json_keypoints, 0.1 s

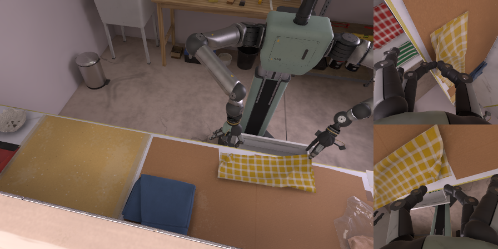R 555 -211 989, 13 10 -99, -25 -96 -13, 34, tips 0 -27 145, 23 103 129, 0 25 146, -23 102 130. L 485 211 919, 48 -33 -81, 76 -31 57, 0, tips 0 11 145, 23 -78 145, 0 -3 144, -23 -78 145. Base. Camera 1230 -285 1979, -59 -14 -79, -23 97 1
{"right": {"points": [539.4, -223.3, 1107.0, 562.1, -184.8, 992.3, 548.7, -237.0, 985.0], "thumb": [0.0, -27.3, 144.9], "index": [23.0, 102.6, 128.9], "middle": [0.0, 24.8, 146.4], "ring": [-23.0, 102.0, 129.8]}, "left": {"points": [426.7, 250.4, 1016.6, 492.4, 208.3, 924.8, 477.2, 214.5, 913.3], "thumb": [0.0, 10.6, 144.6], "index": [23.0, -77.9, 145.2], "middle": [0.0, -3.3, 144.5], "ring": [-23.0, -78.1, 144.8]}, "base": [0.0, 0.0, 0.000]}

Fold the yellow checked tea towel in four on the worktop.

{"right": {"points": [539.5, -223.3, 1106.9, 562.1, -184.8, 992.2, 548.7, -236.9, 984.9], "thumb": [0.0, -27.7, 144.9], "index": [23.0, 102.7, 128.8], "middle": [0.0, 25.6, 146.3], "ring": [-23.0, 102.0, 129.9]}, "left": {"points": [434.0, 250.8, 1025.9, 497.4, 208.6, 932.7, 481.9, 214.5, 921.5], "thumb": [0.0, -0.4, 139.6], "middle": [0.0, 8.4, 138.3]}}
